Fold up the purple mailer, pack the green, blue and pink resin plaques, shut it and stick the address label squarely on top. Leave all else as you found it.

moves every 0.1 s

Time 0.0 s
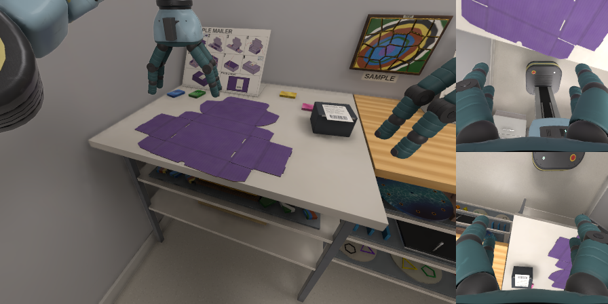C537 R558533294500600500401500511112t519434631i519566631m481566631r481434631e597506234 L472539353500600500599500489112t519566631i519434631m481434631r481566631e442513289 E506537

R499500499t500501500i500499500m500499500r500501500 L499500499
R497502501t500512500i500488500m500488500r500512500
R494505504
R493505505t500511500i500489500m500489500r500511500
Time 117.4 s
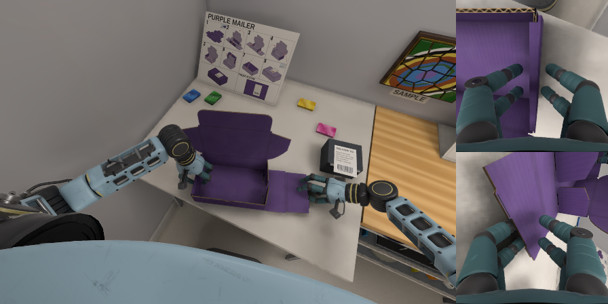C559 R562668311426559533450419532019t519483632i519517631m481517631r481483631e605596228 L470663319517599498402517513030t519525631i519479629m481479629r481522630e401604272 E513559

Lr500501501
Lt500503500i500496501m500496501r500504500
Li500496500r500504500
hold
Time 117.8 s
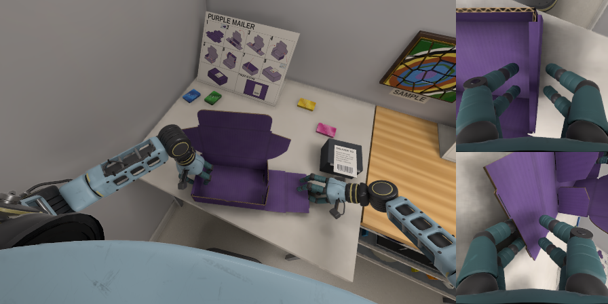C559 R562668311426558533450419532018t519483631i519517631m481517631r481483631e605596228 L470663319517599498402517513036t519526631i519474631m481474631r481526631e401604272 E513559

Li500498500
Lt500503500i500497500m500497500r500503500
Lt500503500i500497500m500496500r500503500
Lr500503500
Lm500498500
hold
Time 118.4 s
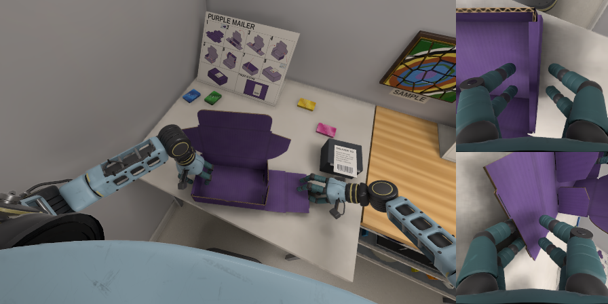C559 R562668311426558533450419532018t519483631i519517631m481517631r481483631e605596228 L470663319517599498402517513043t519530631i519471631m481470631r481530631e401604272 E513559

hold
L499487499
L498474499e498497502
L497464500
L499463499499497499500
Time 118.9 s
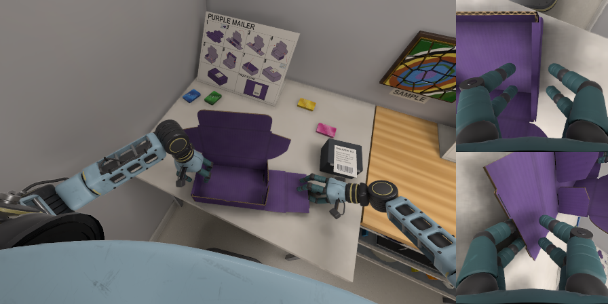C559 R562668311426558533450419532018t519483631i519517631m481517631r481483631e605596228 L469657319517598498402517513043t519530631i519471631m481470631r481530631e400603272 E513559

L505471497494487498500
L513481494489474496500
L520491493486464495500
L523496493485460495500
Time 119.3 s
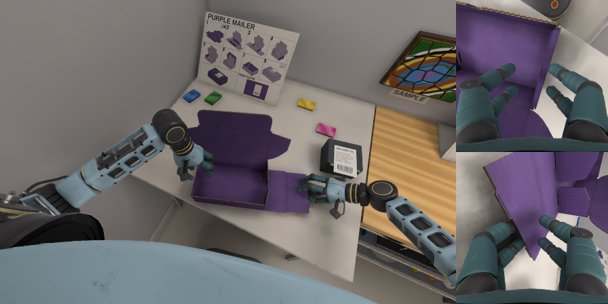C559 R562668311426558533450419532018t519483631i519517631m481517631r481483631e605597228 L473649318522597494403521488043t519530631i519471631m481470631r481530631e403605272 E513559

L524499495484459495500
L524501496484459494500
L524503497484459494500
L523507497484459494500
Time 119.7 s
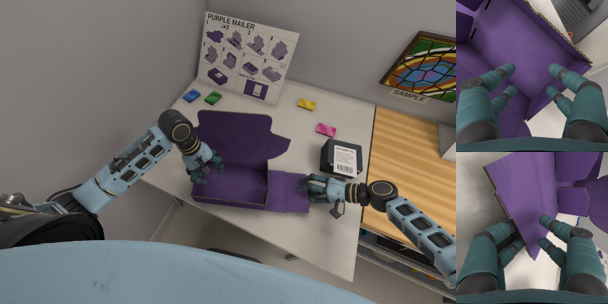C559 R562668311426558533450419532018t519483631i519517631m481517631r481483631e605596228 L481649317532594489421520442043t519530631i519471631m481470631r481530631e410610269 E513559

L522510497485459494500
L520514497485459494500e523515476
L517517497485459494500
L515521497485460495500
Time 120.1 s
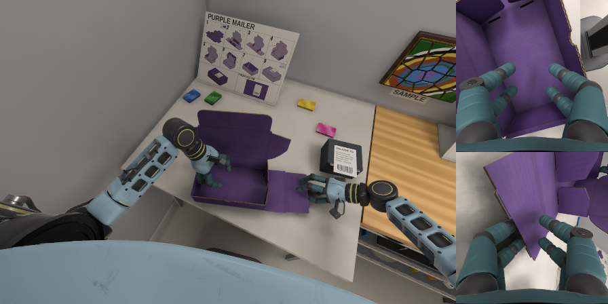C559 R562668311426558533450419532018t519483631i519517631m481517631r481483631e605596228 L489653316544589490458510410043t519530631i519470631m481470631r481530631e418615262 E513559

L515532497488469496500
L516542497492479497500
L512544497
R499498500500500501500 L507537498
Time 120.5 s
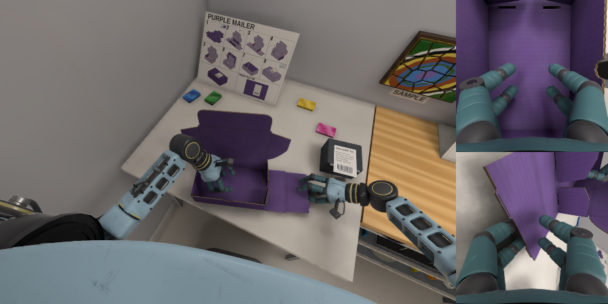C559 R562668311426558533450419532018t519483631i519517631m481517631r481483631e605596228 L494665316550586493487500401043t519530631i519470631m481470631r481530631e424618256 E513559

R498490499501500507500 L501523499501499500500
R497481499502499515500 L499511499
R497474499503499521500
R495471500503499524500
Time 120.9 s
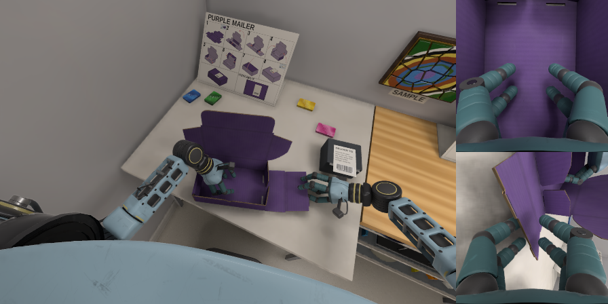C559 R561664312419548533461413530018t519483631i519517631m481517631r481483631e604598229 L495669317550586495488501401043t519530631i519470631m481470630r481529630e425618257 E513559

R491468501503500526500 Lm500499501
R486467502503500526500t500501500 Lr500501502
R477466503503500520500
R469467504e501500494
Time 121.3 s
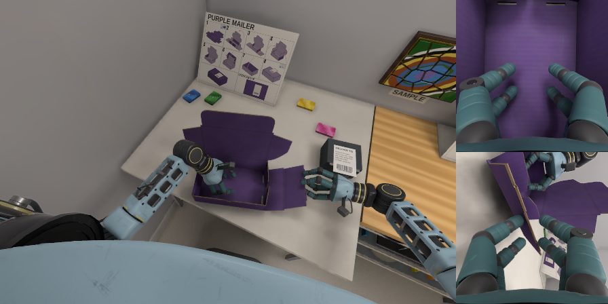C559 R557653312409522534487405527020t519481631i519517631m481517631r481483631e600601228 L495669317550587495488501401043t519530631i519470631m481471630r481529630e424618257 E513559

R460469505 Lr500501502
R454474506t500503500
R450479506m500496499
R450485506t500502500 Lm500498501r500502502
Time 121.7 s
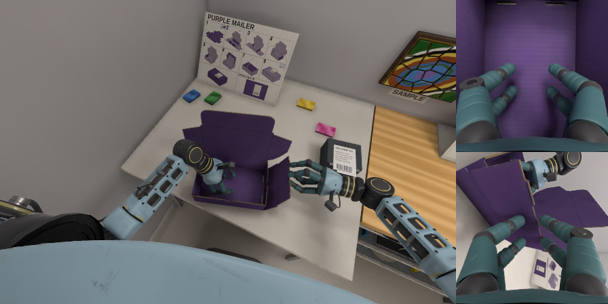C559 R543643314408519534490404526017t518484631i519517631m481520632r481483631e601601227 L494669317549587494488500401043t519530631i519470631m481470631r481529631e424618257 E513559

R454491506
R461498505m500499500
R478509501e493506504 Lm500498501r500503502
R493518496501500499500t500495500i500505500m500505500r500495500 Lm500498502
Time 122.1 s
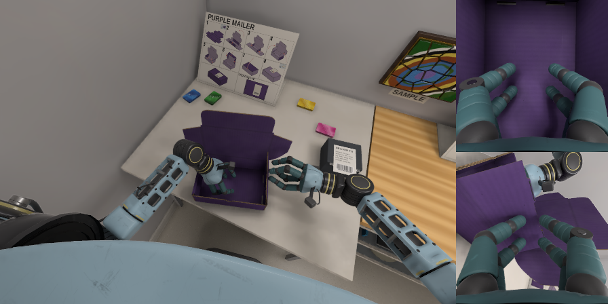C559 R530642315408519534490404526016t518485631i519517631m481517631r481483631e598603228 L495669317550587494488500401043t519530631i519470631m481470631r481529631e425618257 E513559

R501525493508496491500t500486500i500511500m500511500r500489500
R500528493516490483500t500483500m500511500
R495527498516481483500t500484500 L499509499r500503502
R492525501510474487500t500487500 Lr500504502
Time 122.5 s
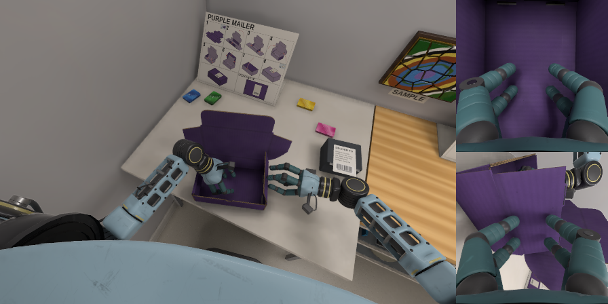C559 R531650313408526529476404512034t518477629i519527632m481527631r481473632e597604230 L494669317549587495488501401043t519530631i519470631m481470632r481529631e424618257 E513559

R493519503503478493500
Rt500489502
Rt500501501i500498499
Rt500506501
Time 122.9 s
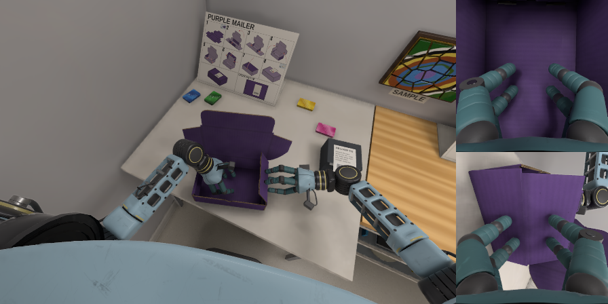C559 R530654313406531512469405504047t518466631i519529631m481529631r481473631e594605239 L494669317549587494488500401043t519530631i519470631m481471632r481530631e424618257 E513559

Lm500497500r500504501
Rm500498500r500498500 Lm500497500
R495501501499499493500 Lr500505501
R492502501497500482500t500501500
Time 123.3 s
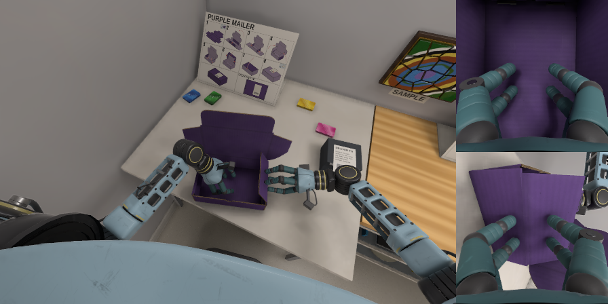C559 R530654313406532512468405504040t518471631i519528631m481529631r481473631e594604239 L494669317549587494488500401043t519530631i519470631m481471631r481529631e424618257 E513559

R490502501496500471500 Lm500496501r500505502
R488502500495500465500r500498501
R488501500495500463500m500496500e516474524
R488501500495500462500m500496500
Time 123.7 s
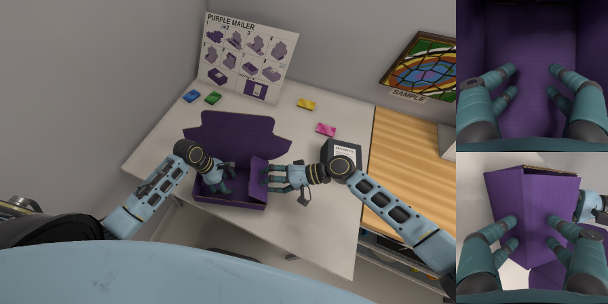C559 R527656313423563510438422508039t518472631i519528631m481529631r481471631e600598242 L494669317549587494488500401043t519530631i519470631m481471631r481529631e425618257 E513559

R489503501495500463500m500496499 Lr500506502
R490505501495500463500
R491507501495500464500
R492509502495500464500t501500500r500501500 Lm500495501
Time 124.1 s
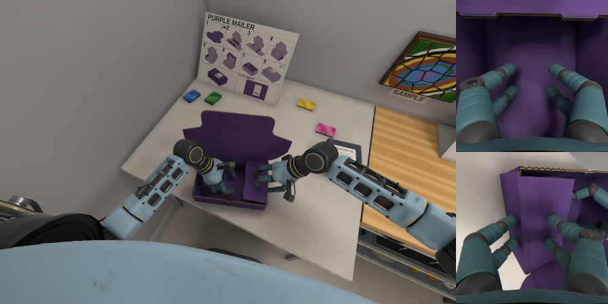C559 R525658313455589505412455512040t518472631i519528631m481526630r481470632e598593253 L495669317549587494488500401043t519530631i519470631m481471631r481529631e425618257 E513559

R492509502495500464500m500501501
R492510502495500463500
R494509502496501469500m500503501
R496510502498501480500m500504501r500501499 Lr500507502
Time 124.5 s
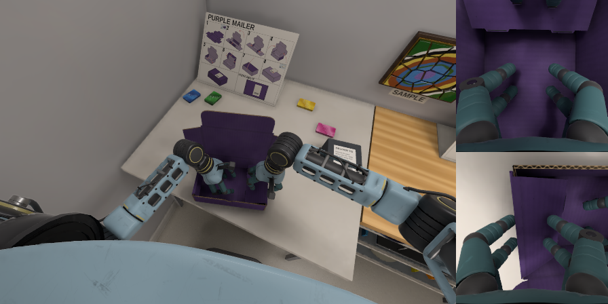C559 R523661313492600500401493513040t519471631i519528631m481524630r481471632e586593266 L495669317549587494488500401043t519530631i519470631m481470631r481529631e425618257 E513559

R499511501t499504499i500495499m500496500r500507498
R502511501t499507499i500492499m500493499r500510498
R503511500m500493499
R503510500t500506499i500494499m500494499r500508499
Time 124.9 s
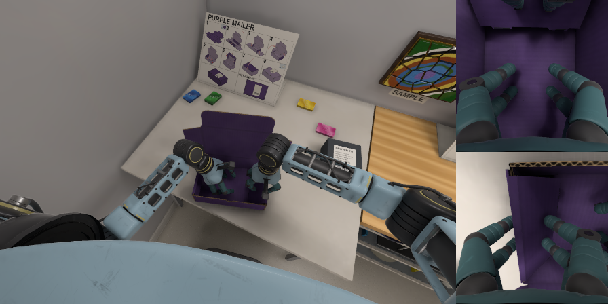C559 R524663313500600500401500514032t518475631i519523630m481521630r481475630e583594268 L495669317549587494488500401043t519530631i519470631m481470631r481529631e425618257 E513559

R504510500t500505499i500495499m500493499r500508499 Lr500508502
R504508500500500501500t500505498i500494498m500493498r500508498
R504506500500500503500t500505499i500494498m500493498r500509498
R504503500500500506500t500508498i500491497m500489497r500512497 Lm500495501
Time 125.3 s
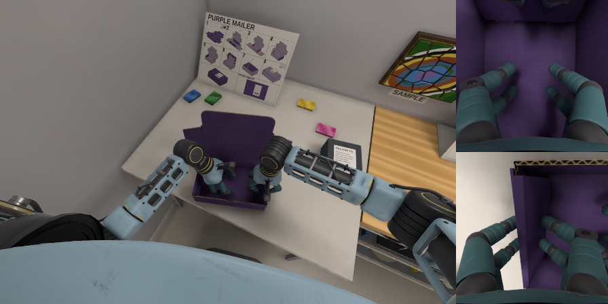C559 R525665313500600501401500513023t518479629i519518629m481518629r481479629e584594267 L495669317550587494488500401043t519530631i519470631m481470631r481529631e425618257 E513559

R505501500500500508500i500490498m500488497 Lm500495502r500509502
R505500500500500509500t500507499i500490497m500487496r500511497
R504499500501500509500i500490497m500487495r500510497 Lm500494502
R503498500501500509500t500505499i500490496m500486494r500511497
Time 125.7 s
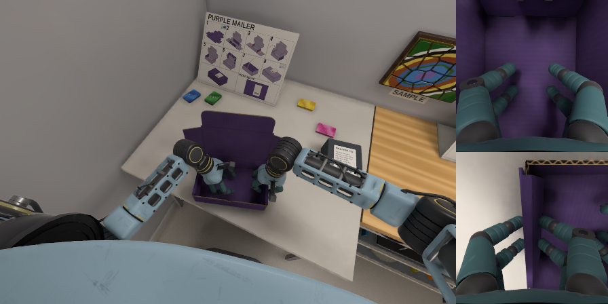C559 R527665312490600501401490513016t518484629i519515629m481515629r481484629e588594264 L495669317550587494488500401043t519530631i519470631m481471631r481530631e425618257 E513559

R502498500501500508500t500506498i500488495m500484493r500511497 Lm500493501
Ri500486494m500482492r500512496
Rt500506498i500485493m500481491r500512496
Rt500507498i500484493m500480490r500513495 Lm500492501
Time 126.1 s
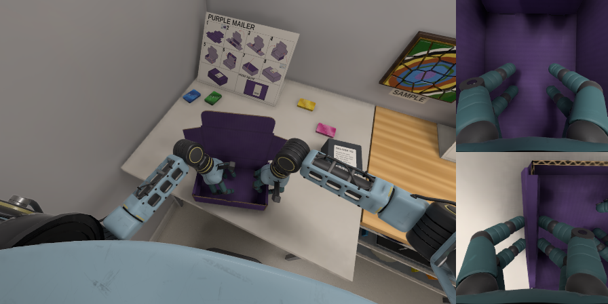C559 R527665312484599502402484513013t518485628i519514628m481513629r481485629e591594261 L495669317550587494488500401043t519530631i519470631m481471631r481530631e425618257 E513559

Ri500485493r500514495
Rt500508497m500482490r499515494
Rt500510496i500485492m499482490r499518492
Rt500513495i499484492m499481490r499521491 Lm500491501
Ri499483492m499480489r499522491 L499508498t500506500i500494500m500485500r500515501
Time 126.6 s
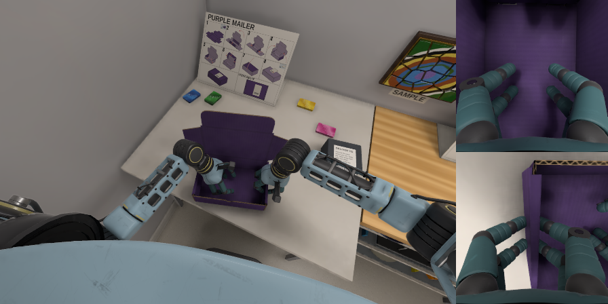C559 R527665312484599502402484513004t518487628i519508627m481508627r481488628e591594261 L495669317549587494488500401043t519530631i519470631m481471631r481530631e425618257 E513559

R499499501t500514495i499482491m499479488r499522490 L499503498t500518500i500482500m500470498r500529498
R499501501t500514494i499481489m499477486r499523488 L499495498500500498500t500519500i500480500m500465497r500536497
Rt500515493i499479487m499476484r499524487 L501475498499501490500t500514500i500485500m500468495r500537495
Ri499478487m499474483r499524487 L503455498498501480500m500490498r500520496
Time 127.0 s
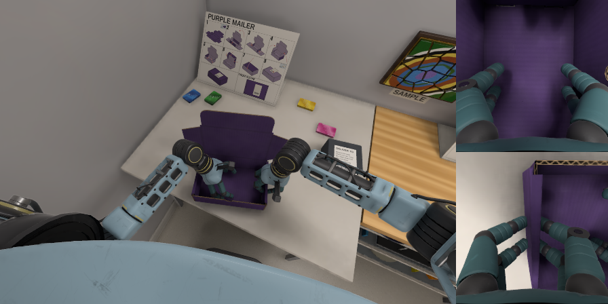C559 R527665312484599502402484513004t518488628i519508628m481508628r481489629e591594260 L495667316552585493488500401079t519548631i519453631m481440629r481559630e424618255 E513559

Rt501515492i499477486m499473482r499525486 L508453497497502473500m500507501r500496501
Rt501516492i499476485m499472481r499526485 L512463496496502469500m500513503r500487503
R500501498t500517492i499475484m499471480r499527484 L516473497496501468500r500486503
Rt500517491i499474483m499471479r499528483 L517477498496500467500m500506501
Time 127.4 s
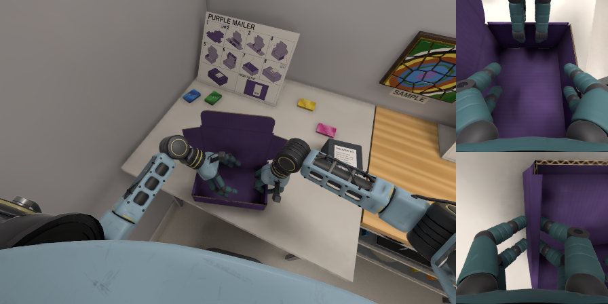C559 R527665312484599502402484513003t519489628i519508628m481508628r481489629e591594261 L499654315576565489486500401083t519550631i519451631m481447631r481554631e424618252 E513559

Rt500518491i499473482m499470478r499529482 L518478497496500467500e518504490
Rt500519490i499473481m499469477r499530481 L520481496496500469500
Ri499472480m499468476r499531481 L533490495497500476500
Rt500520489i499471479m499467475r499532480 L546500493498500484500
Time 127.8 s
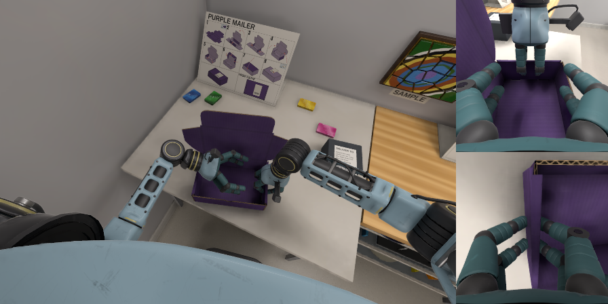C559 R527665312484599502402484513003t519489628i519508627m481508628r481489629e591594260 L506647314593534487486500401083t519550631i519450631m481449631r481550631e430619249 E513559

L557507492499500490500
Rt500515492i499477485m499474482r499525486 L558511491499500494500
Rt500505498i500492496m500490495r500509496 L541514494500499496500
Rt500499500i500501500m500501500r500499500 L521517496
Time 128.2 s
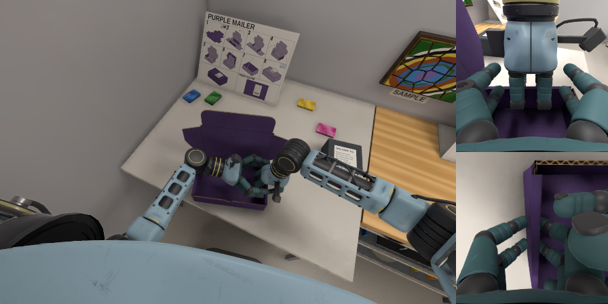C559 R527665312484599502402484513004t519489628i519509628m481509628r481489629e591594260 L524649312596524487486500401083t519550631i519450631m481450631r481550631e440620251 E513559

Rt500497500i500503500m500503500r500497500 L505514498
Rt500495500i500504500m500504500r500495500
Rt500484502i500517502m500518502r500484502 Lr500499500
Rt500481503i500518503m500519502r500481502 L499509499
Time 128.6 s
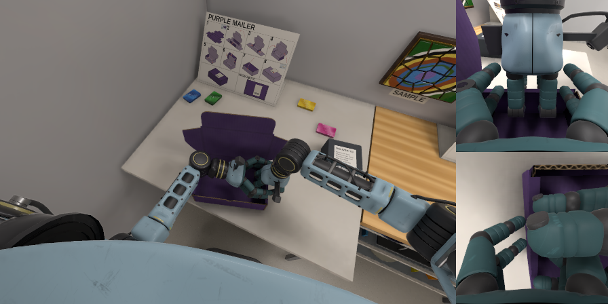C559 R527665312484599502402484513017t519482629i519515628m481515629r481482629e591594261 L526651312597522487487500401083t519550631i519450631m481449631r481550631e442620252 E513559

Rt500488502m500515502r500487502
Rt500496501 L500510499m500501501
Rr500499500
hold
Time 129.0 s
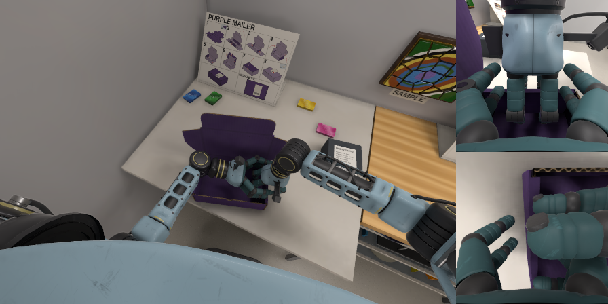C559 R527665312484599502402484513043t519470631i519529631m481529631r481470631e591594261 L526651313597522487487500401083t519550631i519450631m481450631r481551631e442620253 E513559

Ri500501500 L499510499
hold
hold
Lr500498500
hold
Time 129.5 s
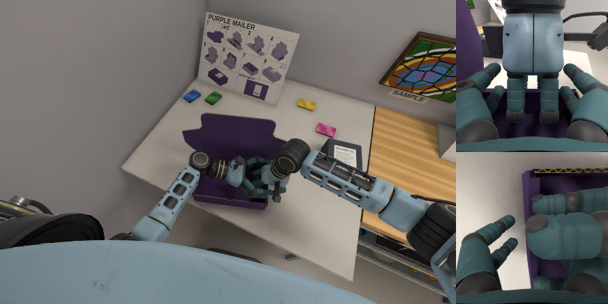C559 R527665312484599502402484513044t519470631i519530631m481530631r481470631e591594261 L526651313597522488487500401083t519550631i519450631m481450631r481551631e442620253 E513559

R502500502
Lr500498501
hold
R501501501
Lr500497501
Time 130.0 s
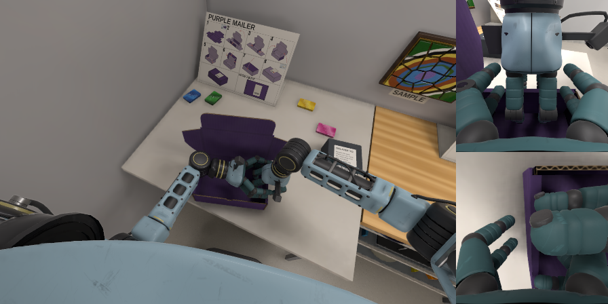C559 R528665313484599502402484513044t519470631i519530631m481530631r481470631e591594261 L526651313597522488487500401083t519550631i519450631m481450631r481551631e442620253 E513559

hold
hold
R500499501499500495500t500505500i500495500m500495500r500505500 L496498499
R500498502499500491500 L488488500
R499497502498500487500t500505500 L468480503m500501500
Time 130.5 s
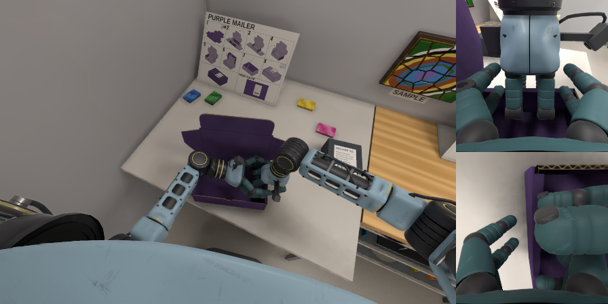C559 R527665313488599501402488513037t519473631i519527631m481527631r481473631e589594262 L525650312596523487487500401083t519550631i519450631m481450631r481549631e441620251 E513559

R498496501498500486500t500505500i500495500m500495500r500505500 L446476507r500499500
R497496498499499489500t500505500i500496500m500495500r500505500 L428481507r500501500
Rt500505500i500496500 L423487507500501500500t500494500i500506500m500505500r500496500
Rt500505500i500496500m500495500r500505500 L438492506500502501500t500497500i500505500m500504500r500497500
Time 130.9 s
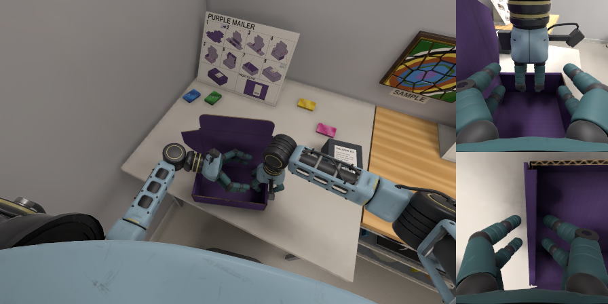C559 R528664313500600500401500513027t519479631i519522631m481522631r481478631e586593266 L505644314596524488487500401082t519549631i519451631m481451631r481548632e430619248 E513559

Rt500505500i500496500m500495500r500505500 L458495505501504502500t500486500i500521500m500520500r500480499
Rt500505500i500496500 L474497504501505502500t500495500i500505500m500504500r500497500
Rt500505500i500496500m500495500r500504500 L480497503501505502500t500495500i500504500m500504500r500497500
Rt500505500i500496500m500495500r500504500 L481497503501505502500r500502500
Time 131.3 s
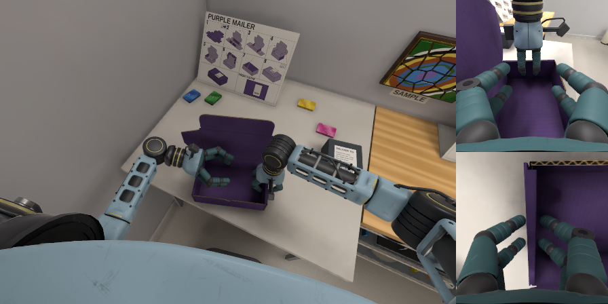C559 R527664312501600500401501512016t519485631i519518631m481517631r481483631e585593266 L493642316595526484483501401062t519540631i519462631m481461632r481539632e423618251 E513559

R500500499t500505500i500496500r500504500 L480496502501504502500
Rt500505500i500496500m500495500r500504500 L480497502500504502500
Rt500505500i500496500m500495500r500504500 L481497502500504503500e494498509
Rt500501500i500496500m500501500r500504500 L481497503500505503500
